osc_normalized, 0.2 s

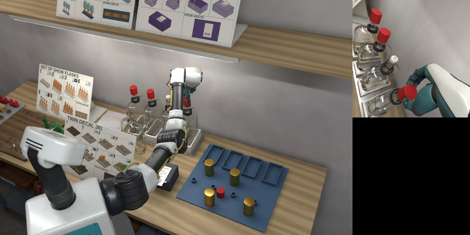R 572 -602 306, 0 0 -100, 99 -16 0, 28, tips 15 25 124, 24 67 125, 6 68 125, -10 41 58, -21 40 53. Base. Camera -673 -129 1328, 72 -24 -65, -38 -92 -8

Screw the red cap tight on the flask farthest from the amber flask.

[-0.002, -0.005, -0.002, 0.000, 0.002, -0.523, 0.73, 0.000, 0.000, 0.000, 0.000, 0.000, 0.000, 0.000, 0.000, 0.000, 0.000, 0.000, 0.000, -0.002, 0.007, -0.012, 0.000, 0.000, 0.000]
